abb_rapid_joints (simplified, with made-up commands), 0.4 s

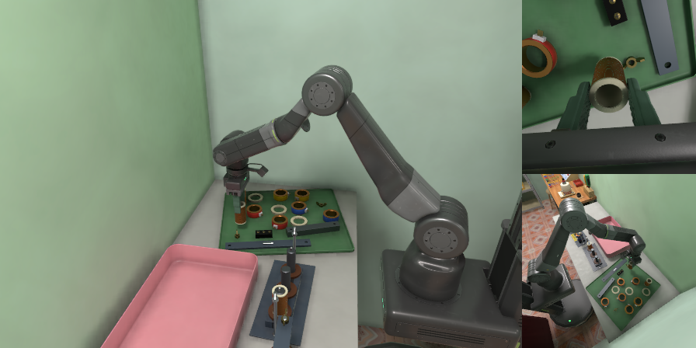R joints 12 51 67 0 62 -11, 632 -187 108, 0 0 -100, 2 100 0, 38. Torso joints 431. Base. Camera 313 818 795, 21 -86 -48, -97 -22 -3
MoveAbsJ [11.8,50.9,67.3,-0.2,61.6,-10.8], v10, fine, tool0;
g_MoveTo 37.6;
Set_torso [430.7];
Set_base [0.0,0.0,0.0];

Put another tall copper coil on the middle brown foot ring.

MoveAbsJ [5.4,39.7,79.8,-0.3,60.4,-4.1], v300, fine, tool0;
g_MoveTo 27.6;
